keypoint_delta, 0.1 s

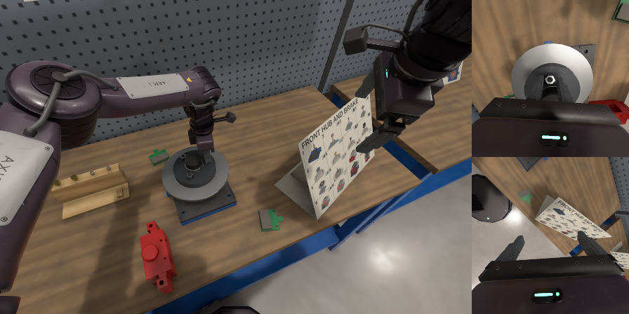R 234 267 311, 0 96 29, 19 -28 94, 110. L -97 571 477, 0 100 0, 21 0 -98, 27. Base. Head 0 50. Camera 720, 0 77 63, 100 0 0

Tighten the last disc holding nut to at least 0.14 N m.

R500500500 L500500500521500509480500490 B500500500
